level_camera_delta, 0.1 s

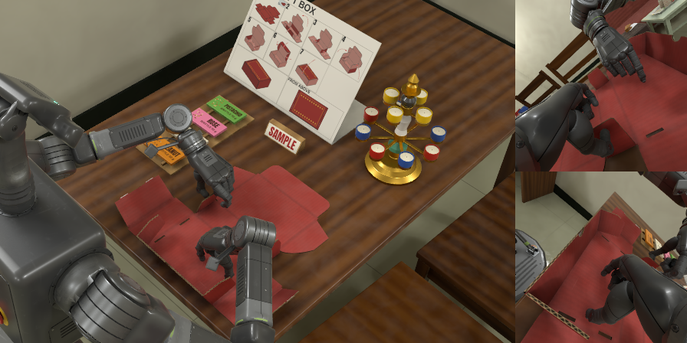R -31 1450 1093, 1 100 -1, -71 1 70, 47, tips 15 4 124, 15 89 126, 6 43 74, -10 40 66, -22 39 60. L -35 1412 1255, 19 97 -18, -68 26 68, 30, tips 16 -16 107, 16 -78 108, 6 -43 75, -10 -40 66, -21 -39 59. Base. Camera 1468, 3 72 69, 100 -5 0

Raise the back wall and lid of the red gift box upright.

R501511498497500497501t500499500i499502499m500500500r500500500l501500500 L479493520500500500501t500500499i500500500m500500499r500500500l500500500 B500500500
